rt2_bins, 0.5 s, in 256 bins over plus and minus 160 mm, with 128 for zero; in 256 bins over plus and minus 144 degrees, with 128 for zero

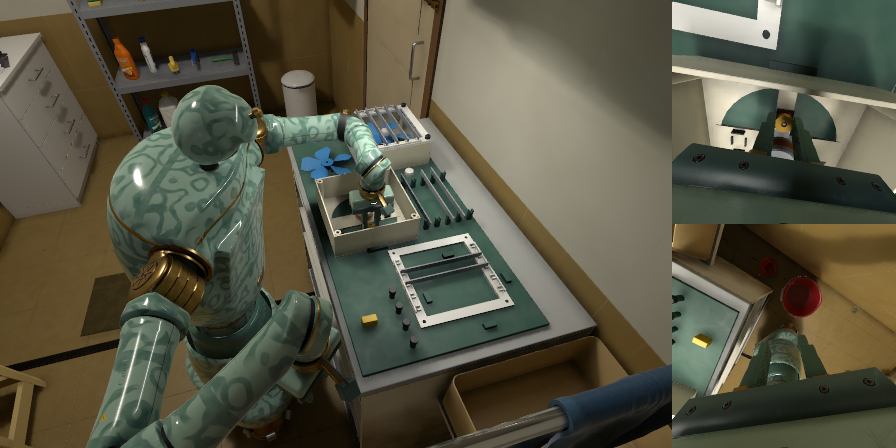R 391 -339 996, 0 0 -100, -41 -91 0, 38. L 452 162 869, 0 1 -100, -95 -32 -1, 23. Base. Camera 487 -575 1659, -12 67 -73, 99 14 -4

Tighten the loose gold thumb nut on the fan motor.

0 128 128 128 128 128 128 167 128 128 128 128 128 116 212 128 128 128
